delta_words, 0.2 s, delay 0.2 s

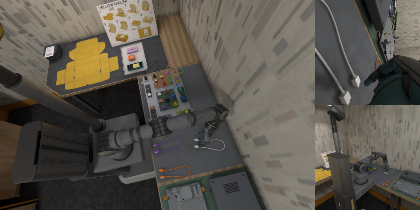R 138 859 145, -47 88 3, -8 -1 -100, 24, tips 13 14 104, 12 65 105, 5 37 62. Base. Camera 903, -11 91 39, 99 12 0

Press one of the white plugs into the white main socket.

R left 2 down 21 away 1 tipright 1 close 6t500505500i501495500m500500500
